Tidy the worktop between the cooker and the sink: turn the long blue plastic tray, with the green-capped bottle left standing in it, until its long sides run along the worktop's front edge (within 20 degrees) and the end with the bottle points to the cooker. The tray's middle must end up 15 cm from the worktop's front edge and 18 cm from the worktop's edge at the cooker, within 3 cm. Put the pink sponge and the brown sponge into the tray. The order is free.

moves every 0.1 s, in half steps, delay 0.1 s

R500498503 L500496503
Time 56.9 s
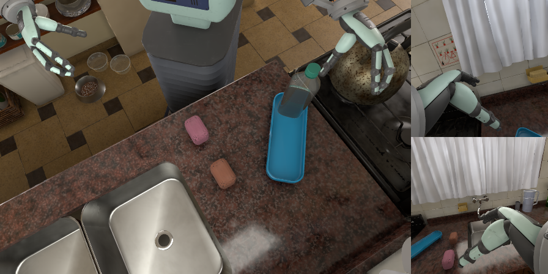C570 R428605338580560490497487401080t513490603i518589604m503590605e348626405 L562606318487579440430535562081t513510603i518411604m503411605e609606399

Lt500501500i500498500
Lt500507497i500492496m500495498
Lt500513493i500486493m500489494
Lt499516489i500482488m500483489
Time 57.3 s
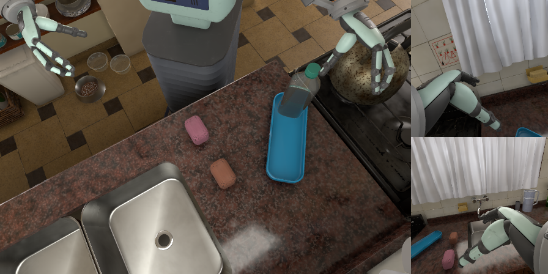C570 R428605338580560490497487401080t513490603i518589604m503590605e348626405 L562606318487579440430535562081t513514602i518408603m503408604e609606399

Lt500514489i500486489
Lt499509492i500491492m500491493
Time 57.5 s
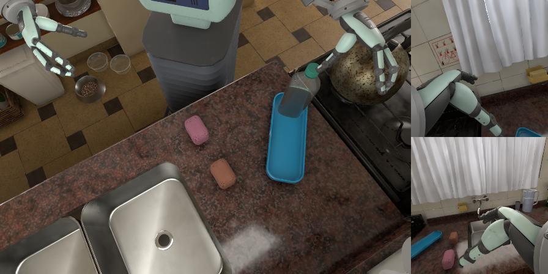C570 R428605338580560490497487401080t513490603i518589604m503590605e348626405 L562606318487579440430535562081t512525595i518396597m503397597e609606399

Li500494494m500494495
Lt501502498i500497497
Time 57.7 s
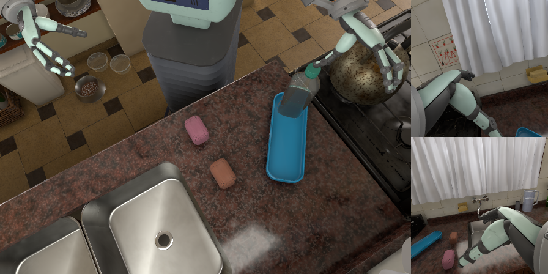C570 R428605338580560490497487401080t513490603i518589604m503590605e348626405 L562606318487579440430535562081t512529591i518393593m503393594e609606399

L499498502t501501499
L495498494500504497500
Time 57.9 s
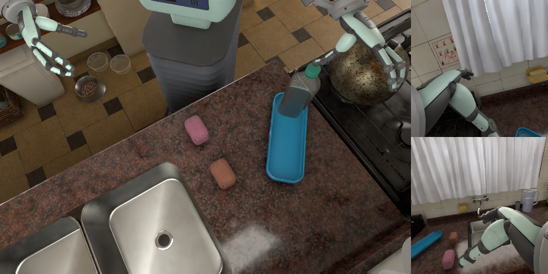C570 R428605338580560490497487401080t513490603i518589604m503590605e348626405 L562606318487579440430535562081t513531589i518389590m503389591e608606399

L487498481502508494500
L475500460501514488500
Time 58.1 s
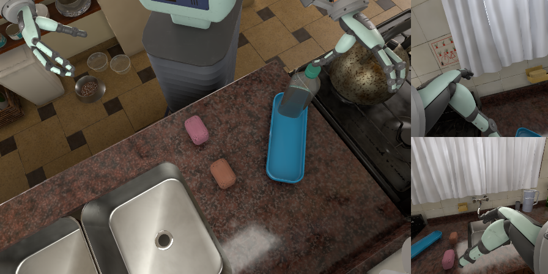C570 R429605338580560490497487401080t513490603i518589604m503590605e348626405 L561606316487579441431536563081t513531589i518390590m503389591e608605397

L465500440501522481500
L455498425502530477500
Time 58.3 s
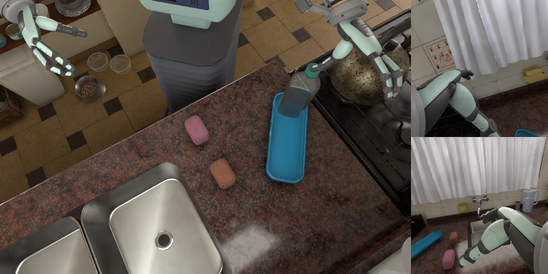C570 R429605338580560490497487401080t513490603i518589604m503590605e348626405 L558606311487581442438539568081t513531589i518390590m503389591e606602392

L449498421499534474500
R498496503 L444500420496536472500
